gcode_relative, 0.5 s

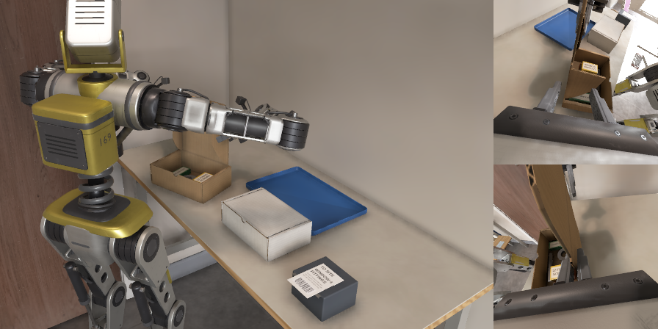R 435 -166 173, 15 81 -57, 98 -21 -4, 8. L 467 35 180, -19 -77 -61, -98 21 4, 54. Base. Camera -962 -825 865, 82 33 -46, 38 -93 1

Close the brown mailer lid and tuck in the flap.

T1 G91 G1 X0.0 Y0.0 Z0.0 A0.0 B0.0 C0.0 S4.9
T2 G91 G1 X69.9 Y-13.2 Z62.4 A10.6 B-3.6 C-0.4 S63.8
